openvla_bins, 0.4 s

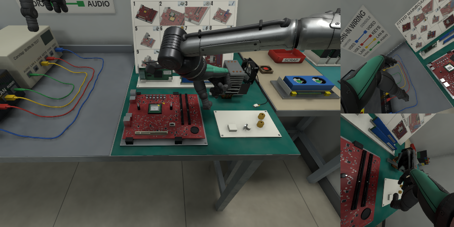R 129 -30 489, 40 81 42, 54 -58 60, 17, tips 17 24 106, 17 69 108, 7 43 74, -10 41 66, -21 39 60. L -244 -199 336, 0 70 72, 2 72 -70, 96, tips 15 12 123, 21 -106 124, 4 -106 125, -13 -107 122, -28 -104 102. Base. Camera 403, 1 -70 -72

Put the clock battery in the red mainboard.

192 149 130 120 167 152 46 128 128 128 128 128 128 128 128 128 128 128 128 128 128 128 128 128 128 128 128 128 255 128 128 128 128 128 128 128 128 128 128 128 128 128 128 128 128 128 128
